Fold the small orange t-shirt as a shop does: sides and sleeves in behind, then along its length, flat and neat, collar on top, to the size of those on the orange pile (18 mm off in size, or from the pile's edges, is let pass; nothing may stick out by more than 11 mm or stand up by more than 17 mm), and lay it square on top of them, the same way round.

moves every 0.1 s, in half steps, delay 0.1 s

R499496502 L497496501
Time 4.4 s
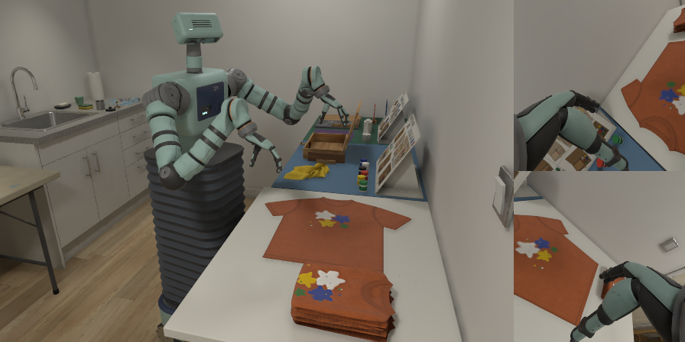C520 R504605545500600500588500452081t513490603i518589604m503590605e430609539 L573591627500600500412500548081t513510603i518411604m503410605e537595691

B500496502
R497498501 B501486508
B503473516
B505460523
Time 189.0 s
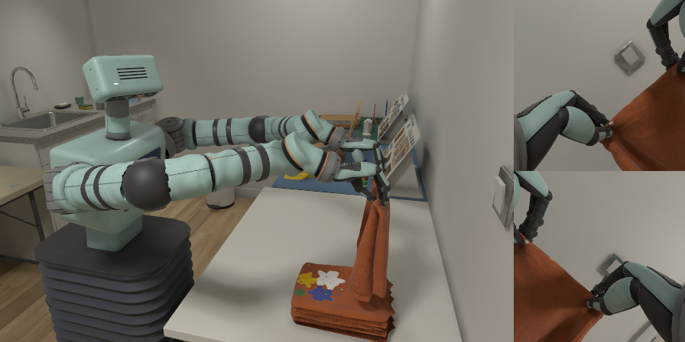C520 R563583433553584499582448478001t514530605i518543606m503543606e453560405 L573584468546584473418552523000t514471605i518458606m503460606e502575553

R533504491498500490500 L533504491496500489500
R530504492496500489500 L528506491497500492500
R526506492498500490500 L525506494497500492500
R520508494497500492500 L520506494497500492500
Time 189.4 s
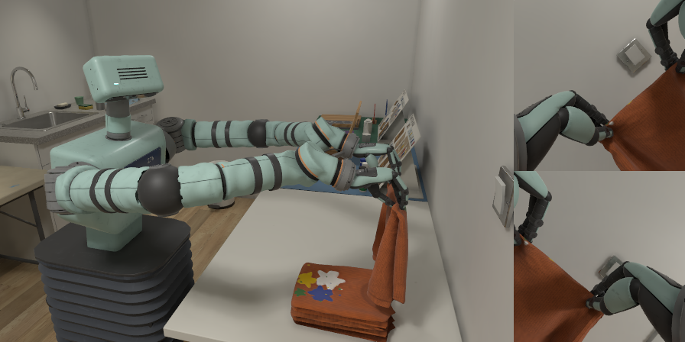C520 R572585431560580498578441479001t514530605i518543606m503543606e457564410 L581586466551581471422558522000t514471605i518458606m503460606e501577547

R517508497497500492500 L517508497497500492500
R514508498 L514508498499500493500
R512512497500500496500 L512512499498498495500
R508516497498500495500 L509516500
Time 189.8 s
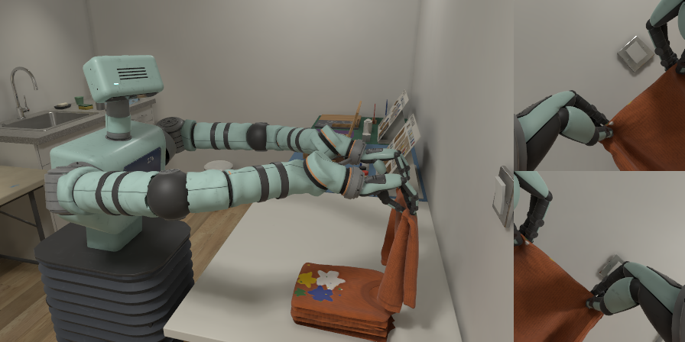C520 R576588430563578497576438479001t514530605i518543606m503543607e460568413 L586588465556578470425562521000t514471605i518458606m503460606e500579544

R507520499498500495500 L507520499499500497500
R507518499 L505518498500500496500
R503510499 L502510501
hold
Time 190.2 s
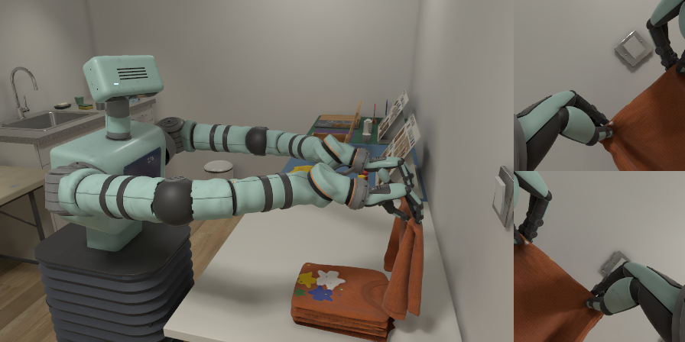C520 R579593429565576496574436480001t514530605i518543606m503543607e461572414 L589593464557576470426564521000t514471605i518458606m503460606e500581541

hold
hold
R495496502
hold
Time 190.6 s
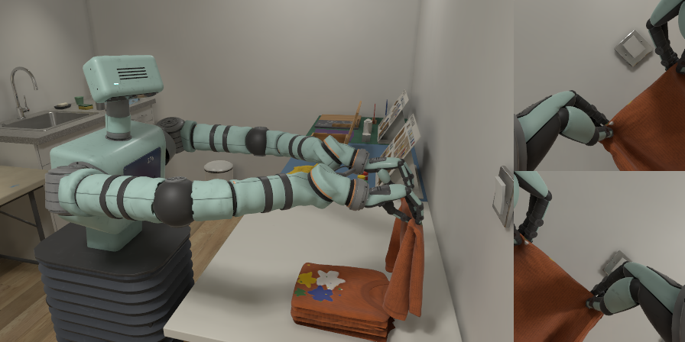C520 R579593429565576496574436480001t514530605i518543606m503543607e461573415 L589593464558576470426564521000t514471605i518458606m503460606e500582541

hold
hold
hold
L494496504
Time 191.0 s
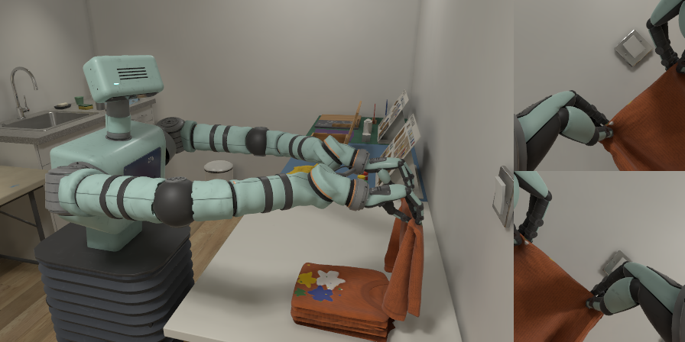C520 R579593429565576496574436480001t514530605i518543606m503543607e461573414 L589593464558576470426564521000t514471605i518458606m503460606e500582541

hold
hold
hold
hold
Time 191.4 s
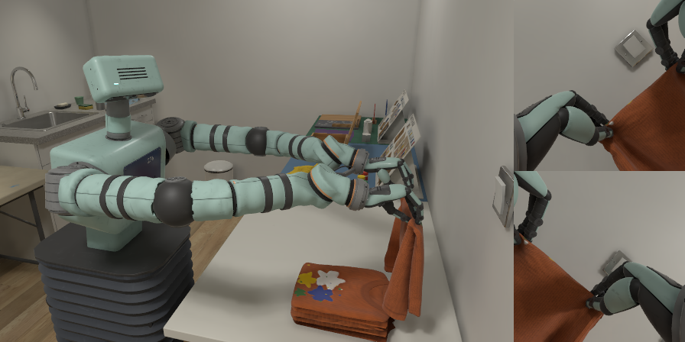C520 R579593429565576496574436480001t514530605i518543606m503543607e461573414 L589593464558576470426564521000t514471605i518458606m503460606e500582541

hold
R490502502 L489502504
R485510504 L484508506498500499500e502504510
R482512505 L482512505e503506512
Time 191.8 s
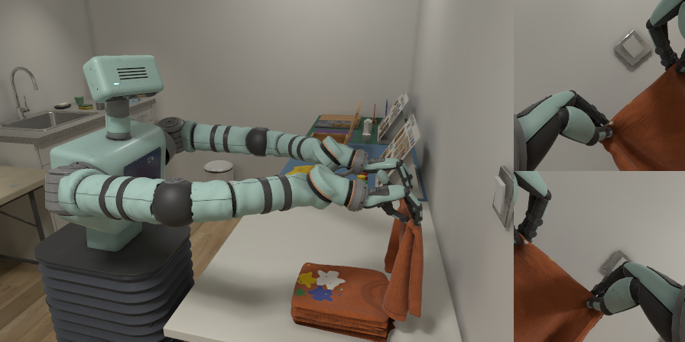C520 R578594429565576496574436480001t514530605i518543606m503543607e461573414 L588594465558576470426564520000t514471605i518458606m503460606e500582542

R482512505e495506491 L482512505e502512510
R482516505 L481516507
R480516506 L481516507
R477518507501502498500 L479518508500502500500
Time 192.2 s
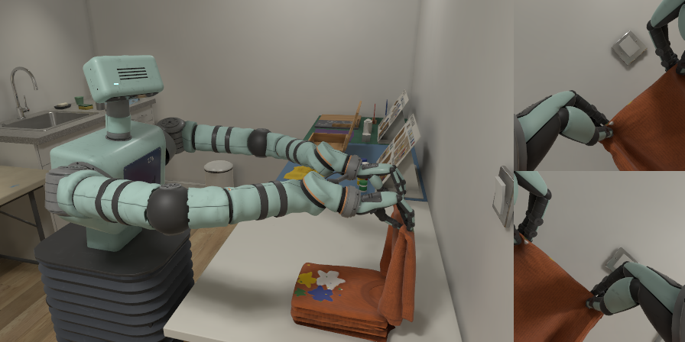C520 R575597430565576496574436480001t514530605i518543606m503543607e459574410 L584598465558576470426564520000t514471605i518458606m503460606e501584546

R477518507 L477518507
R475522506 L474522508
R475524506 L474522508498500499500
R474524508498498499500 L474524508
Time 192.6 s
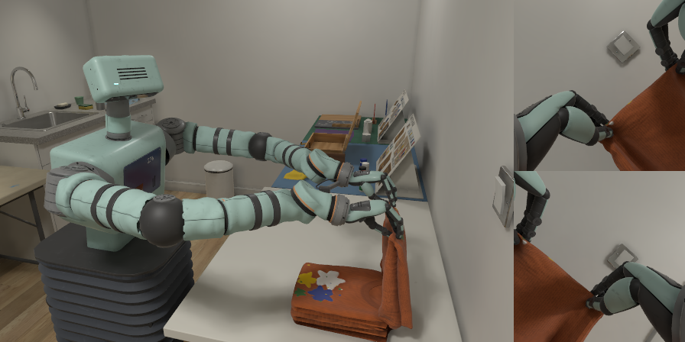C520 R571602431565575496573435479001t514530605i518543606m503543607e457578406 L580602466558576469426564521000t514471605i518458606m503460606e501589551

R473524510 L473526510
R472528509501500498500 L472526509501500498500
R472528509e492520489 L472528509
R472526509499500497500e493516492 L473528510
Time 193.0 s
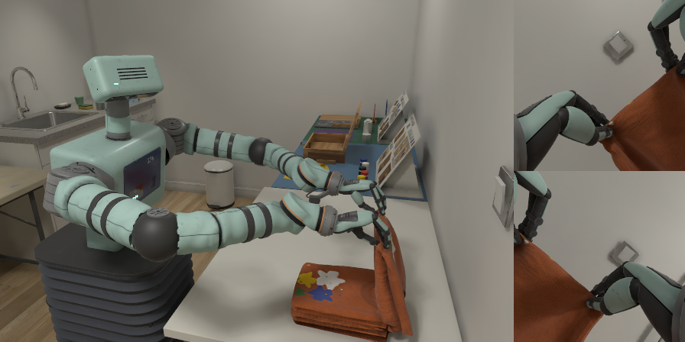C520 R565609433566575496573435479001t514530605i518543606m503543607e454583402 L574609468558575469427565521000t514471605i518458606m503460606e501595555

R473526510 L473526510499500497500
R473524510 L472524509
R474524508 L474524508
R474522508499500497500 L477520507498500499500e498516510
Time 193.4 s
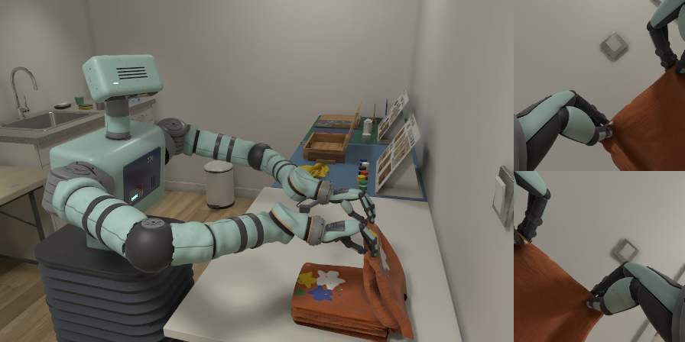C520 R559616434567574496572434480001t514530605i518543606m503543607e451587400 L568616470559574468428566520000t514471605i518458606m503460606e500600559

R477518507 L477518507499500497500e498514510
R480518506499500497500 L477518507e495516506
R479516508 L479516508e495516506
R479514508 L481514507499500497500e496516505
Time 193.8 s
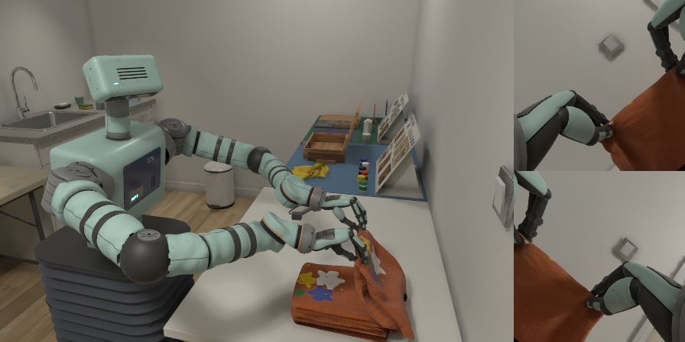C520 R554621436568573496571432480001t514530605i518543606m503543607e449591398 L564620471560573468429567520000t514471605i518458606m503460606e499604561

R481512507 L481512507e496514505
R485512504499500497500 L484512506
R487510505 L485510504
R489504504 L489504504
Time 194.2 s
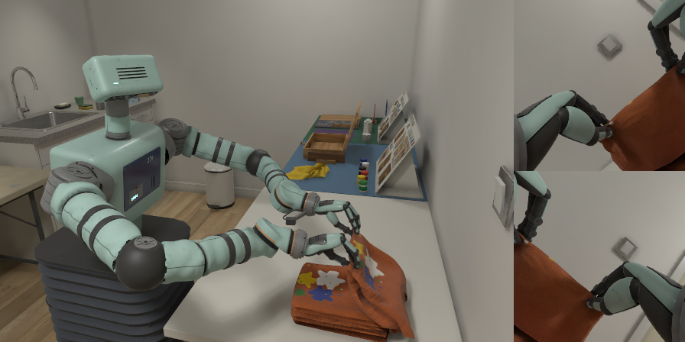C520 R551624437569572495570432480001t514530605i518543606m503543607e447594396 L560624472561572468429568520000t514471605i518458606m503460606e498607563

R495498502
hold
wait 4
R498496499
hold
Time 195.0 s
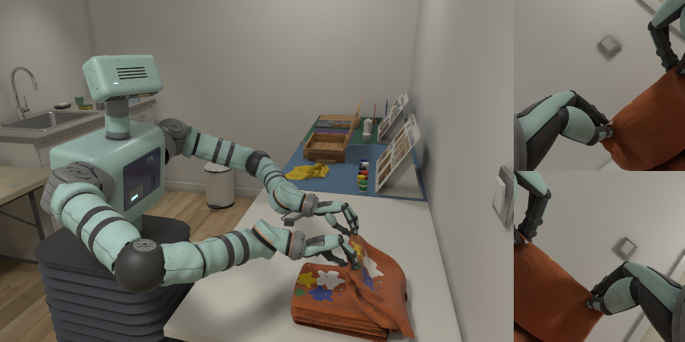C520 R550625437569572495570432480001t514530605i518543606m503543607e447595396 L560624472561572468429568520000t514471605i518458606m503460606e498608564

hold
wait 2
R492502503 L492502503
R487506505 L488508503499498497500
R486508507499500497500 L485510504
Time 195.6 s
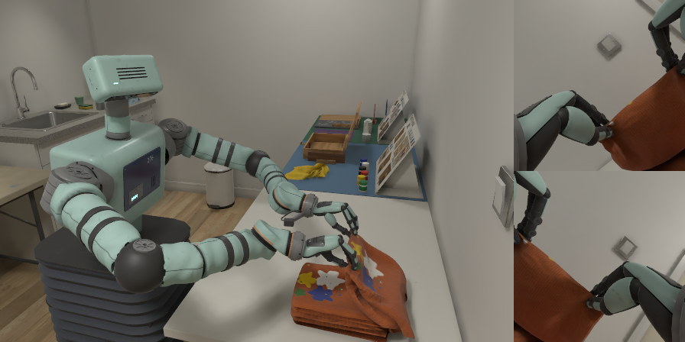C520 R550625437569572495570432480001t514530605i518543606m503543607e447595396 L559625472561573468429568520000t514471605i518458606m503460606e498609564

R484510506 L485510504
R484512506 L486512507501500498500
R482512505 L484514506
R480514506499500497500e496510498 L481514507499500497500
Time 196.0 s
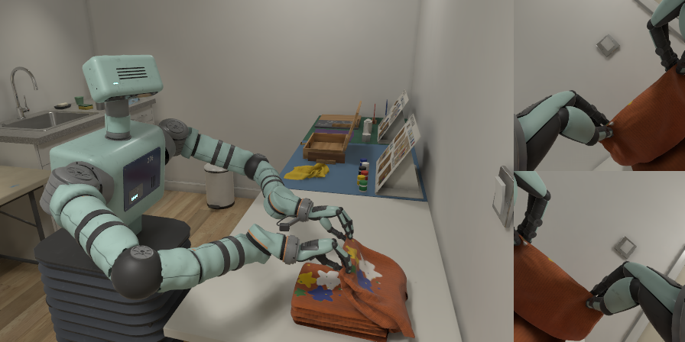C520 R547628438570571495569431480001t514530605i518543606m503543607e445598395 L556628473562572468430569519000t514471605i518458606m503460606e496612565

R479514508 L479516508499500497500
R479516508499500497500 L477516507499500497500
R477518507 L477518507499500497500e493512506
R474518508499500497500 L475518506499500497500
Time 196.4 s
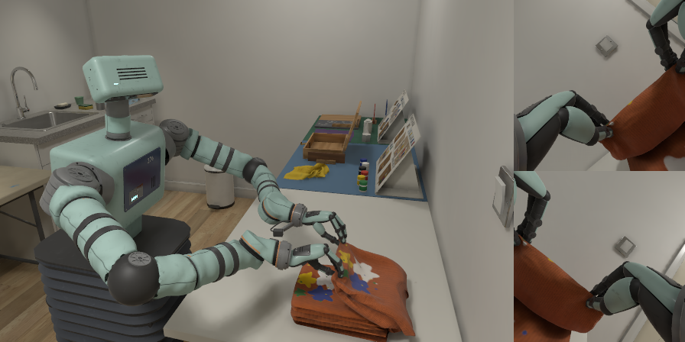C520 R543632439571570495568429481001t514530605i518543606m503543607e443601394 L552632474563570468431570519000t514471605i518458606m503460606e494616566

R472518507 L474518508500498496500
R472520509499500497500 L473520510
R473520510499500497500 L473520510499500497500
R473518510497500496500 L472520507500500496500
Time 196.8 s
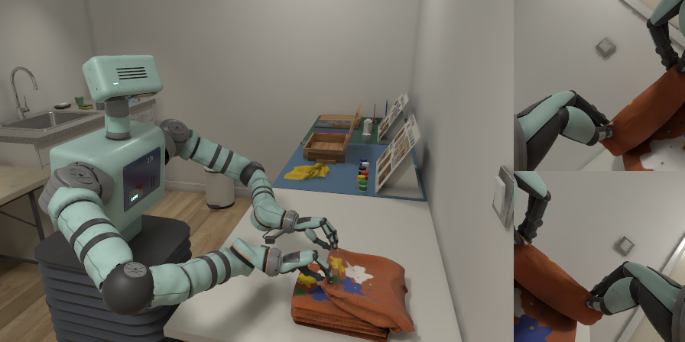C520 R537637440572569494567428481001t514530605i518543606m503543607e440606394 L547637475565569468433572518000t514471605i518458606m503460606e492620568

R473518510498500495500e491518500 L472520507498500495500
R472518509500500496500e491516500 L474516508
R474518508500500496500 L474516508499500497500
R474516508499500497500 L474514508500500496500
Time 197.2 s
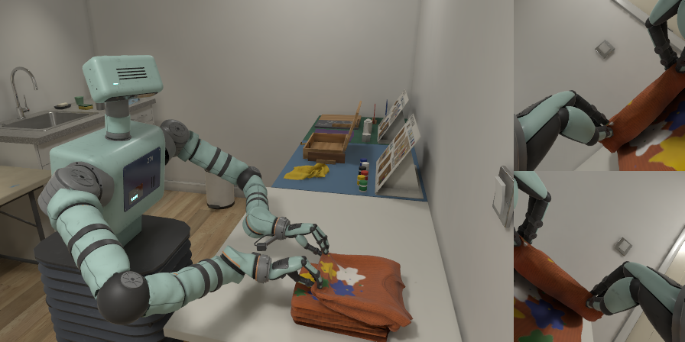C520 R532642442574567494565426482001t514530605i518543606m503543607e438610393 L541642477567567467435574518000t514471605i518458606m503460606e489625570

R476512509497500496500 L476514509500500496500e493510506
R479510508 L477510507497500496500
R480510506500500496500 L480508506497500496500
R480508506500500496500 L480508506
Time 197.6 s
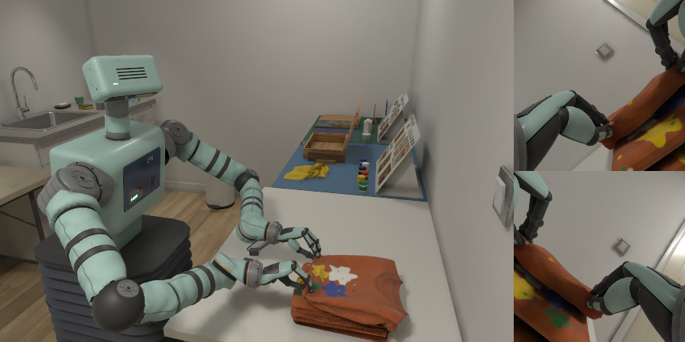C520 R527645443576565493563424483001t514530605i518543606m503543607e435614393 L536645478569564467437576517000t514471605i518458606m503460606e487628571

R481506507499500497500 L481506507499500497500
R481506507499500497500 L481506507499500497500
R484504506499500497500 L484504506499500497500
R489500504 L490502502
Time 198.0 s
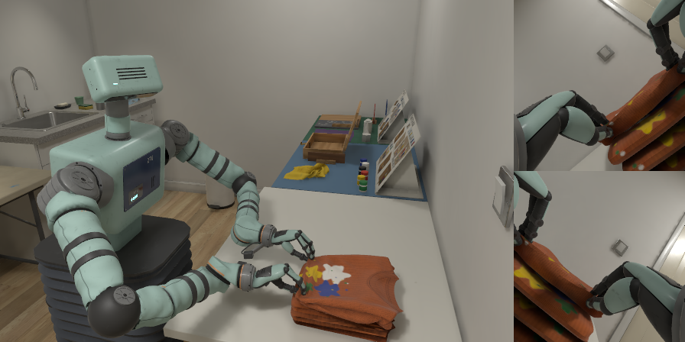C520 R523647444577563493561423483001t514530605i518543606m503543607e433617393 L533647479570563466439577517000t514471605i518458606m503460606e484631573

Re504496500
hold
hold
hold
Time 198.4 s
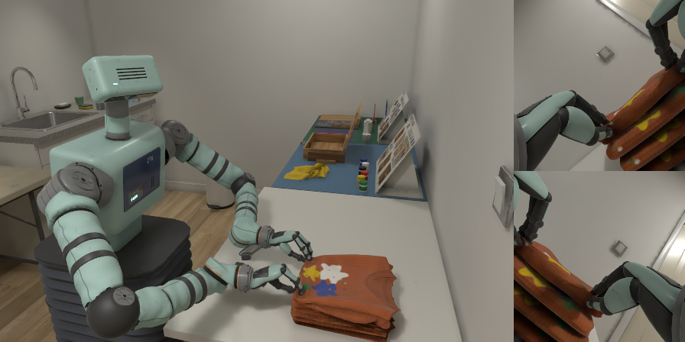C520 R522648445578563493561422483001t514530605i518543606m503543607e433617393 L532648479571562466439578516000t514471605i518458606m503460607e484632573

hold
R497498501 L496498503501500498500
R495500502499500497500 L494500504
R489502504 L491502505
R488502503 L489502506498500499500
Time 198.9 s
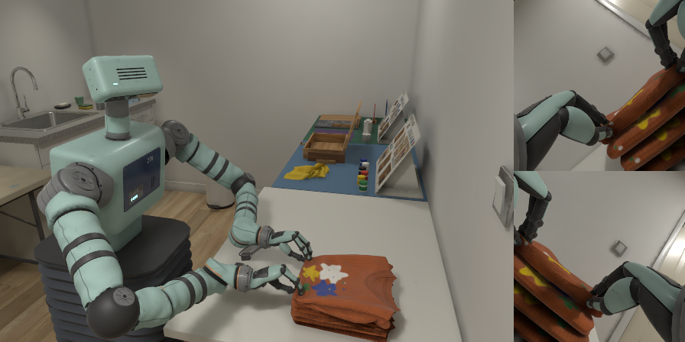C520 R521648445578562492560422483001t514530605i518543606m503543607e432617393 L531648480571562466440578517000t514471605i518458606m503460607e484632573

R489502504 L489502506
R489502504499500497500 L489502504501500498500
R492502503 L489502504e500498500
R493502501m502487493 L491500505
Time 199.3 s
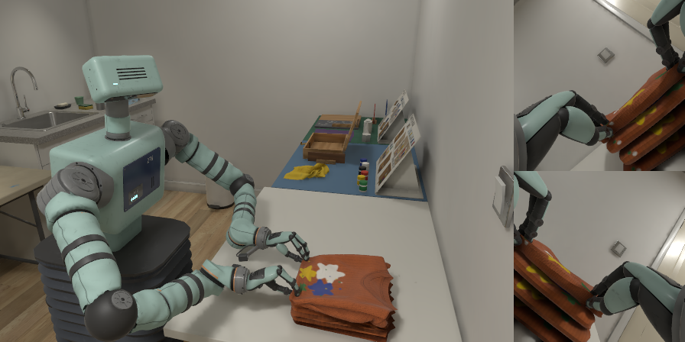C520 R519649445579561492559421483001t514530605i518543606m503543607e431619393 L529649480572561466441579517000t514471605i518458606m503460607e482633574

L495500502498500499500
hold
hold
Ri497477488
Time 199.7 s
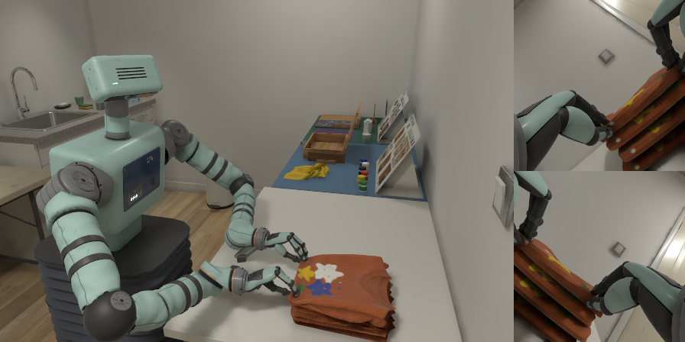C520 R519650445579561492559421484001t514530605i518543606m502543607e430619393 L528650481572560466442579516000t514471605i518458606m503459607e482633574

hold
Rt503532484 Lt502468485
Rt502527487i498482491m502491494 Lt501473488i498516492m501509494
Rt500512495i499496497m501502498 Lt500488495i499502497m500498497
Rt499496499i500510500m502511499 Lt498503499i500489500m500487498
Rt499492500i500513500m502511500 Lt498508500i500489500m500488500
Rt499489500i500513499m502511499 L499496502t498510500i500487499m500488499
Rt499493500i500507499m501506499 Li500492500m500494500
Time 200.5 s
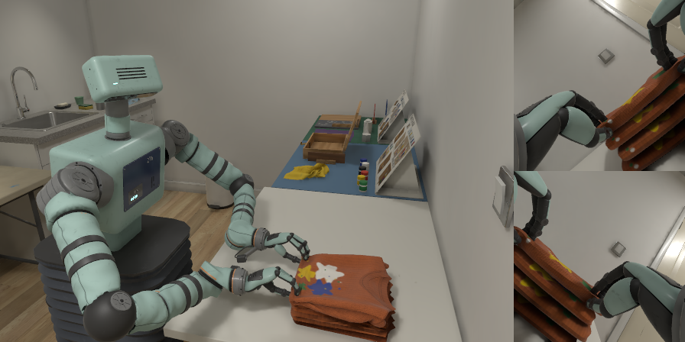C520 R519650445579561492559421484011t513528604i518551606m503552606e430619393 L528650481572560466441579516011t513473604i518449605m503448605e482633574

Rt500498500i500502500m500502500 Lt500502500i500497500
Lm500500501
Ri500499500 Lm500501500
Ri500499500 Li500501500
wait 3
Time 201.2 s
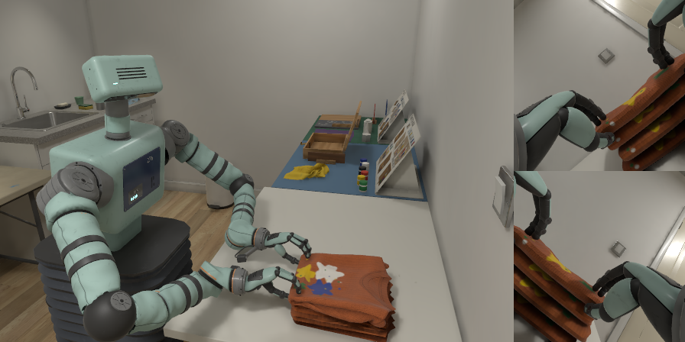C520 R519650445579561492559421484022t513522604i518557605m503557606e430619393 L528650481572560466441579516022t513478604i518443605m503444605e482633574

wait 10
R492496503 L493498501
R487496505 L488498503
R486496507 L485496504
R485496508 L485496504
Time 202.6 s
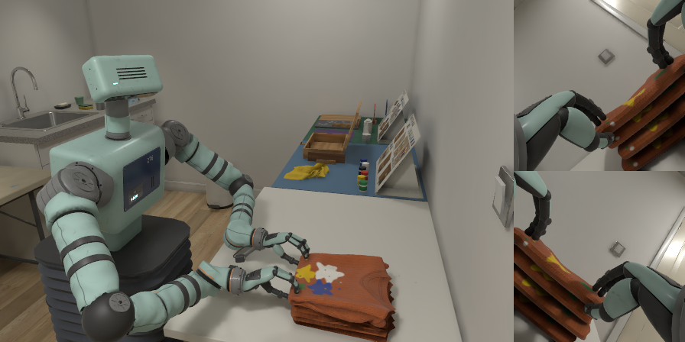C520 R517650446579561492559421484022t513522604i518557605m503557606e430620393 L527650481572561466441579516022t513478604i518443605m503444605e482634574

R484498506 L485496504
R482498505 L484496506
R482496505 L482496505501500503500
R484494506e499496497 L483496508
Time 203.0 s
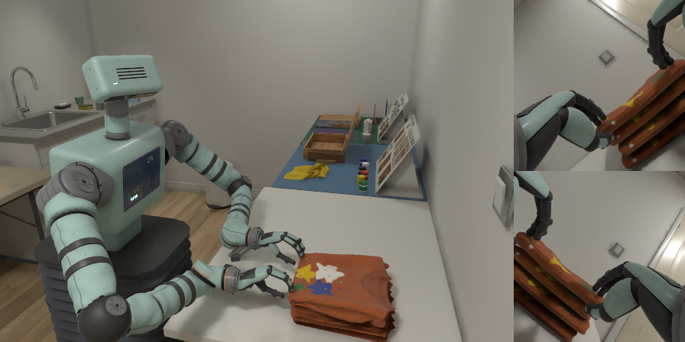C520 R513650447579561492559421484022t513522604i518557605m503557606e428621393 L524650482572561466441579517022t513478604i518443605m503444605e480635575

R482492505502500505500 L483492508500500504500
R482486505502500510500 L482488509503500508500
R481478502503500512500 L482478511505500513500e506494507
R479468501504500515500 L482468509504500515500e508490506
